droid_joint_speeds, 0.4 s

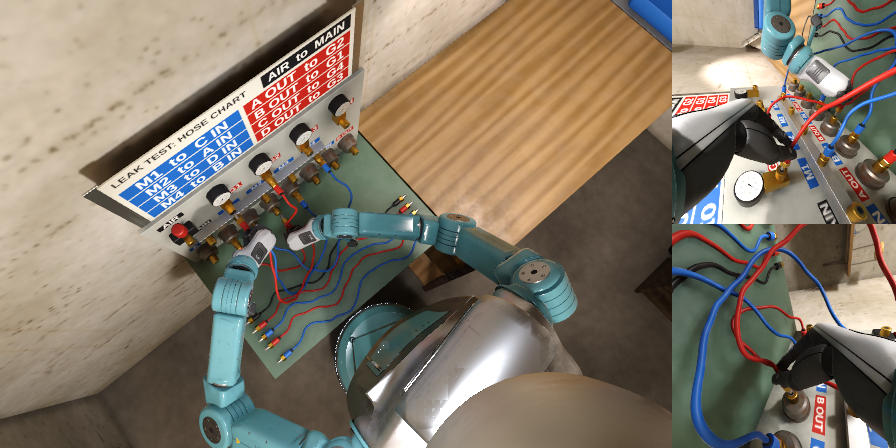R joints 38 11 -51 85 33 -50 -50, 529 20 929, 59 -4 -81, 6 100 0, 0, tips 13 38 125, 17 54 126, 7 45 62. L joints 49 34 -37 111 55 -67 -52, 541 117 1128, 69 2 -72, -3 100 0, 0, tips 14 -39 125, 16 -57 127, 7 -45 63. Torso joints 411. Base. Camera 236 106 2104, 19 -16 -97, -64 -77 0

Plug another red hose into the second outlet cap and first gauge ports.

[0.05, -0.02, 0.00, -0.05, 0.04, 0.00, -0.02, 1.00, 0.000, 0.000, 0.000, 0.000, 0.000, 0.000, 0.000, 0.000, 0.000, 0.04, -0.02, 0.00, -0.06, 0.03, 0.00, -0.04, 1.00, 0.000, 0.000, 0.000, 0.000, 0.000, 0.000, 0.000, 0.000, 0.000, 0.000, 0.000, 0.000, 0.000]
